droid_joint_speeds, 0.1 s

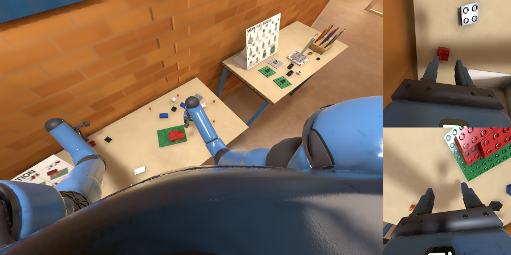R joints -16 10 96 0 -106 38, 480 -101 807, 0 0 -100, 38 92 0, 67. L joints 40 32 60 -4 -92 76, 492 576 799, -4 6 -100, -90 -44 1, 40. Torso joints 667. Base. Camera 91 -13 1571, 42 -9 -90, -22 -98 0

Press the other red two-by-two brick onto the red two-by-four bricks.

[0.00, 0.00, 0.00, 0.00, 0.00, 0.00, 0.29, 0.07, 0.24, -0.42, 0.25, 0.10, -0.03, 0.57, 0.001, 0.000, 0.000, 0.00]
